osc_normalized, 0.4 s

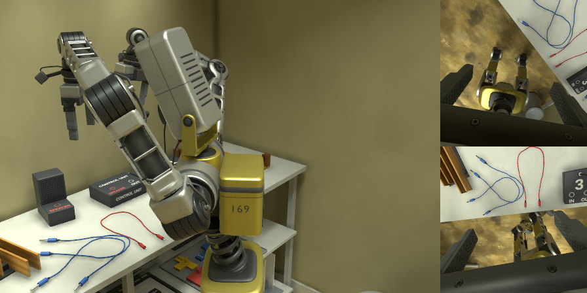R 322 -341 1294, 18 13 -98, -56 -80 -21, 110. L 341 18 1321, 0 0 -100, 0 -100 0, 110. Base. Camera -96 1096 1688, 7 -93 -35, -100 -8 0

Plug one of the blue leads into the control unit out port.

[0.130, -0.267, -0.265, 0.373, -0.064, -0.737, -1.00, 0.000, 0.000, 0.000, 0.000, 0.000, 0.000, -1.00, 0.000, 0.000, 0.000]
